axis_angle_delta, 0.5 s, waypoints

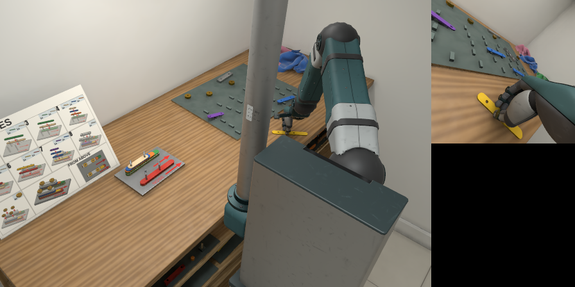R 529 404 16, 3 1 -100, 76 65 3, 5, tips 16 36 124, 24 56 125, 6 58 125. Base. Camera -564 -149 924, 59 49 -64, 66 -75 3

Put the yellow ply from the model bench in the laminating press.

position: -1.1 0.4 4.3; rotation: 0.13 0.72 0.68 0.8; gripper: 0.0; thumb: 0.1 0.9 -0.3; index: -0.1 -0.4 -0.1; middle: 0.0 -0.6 -0.2
base: 0.0 0.0 0.0
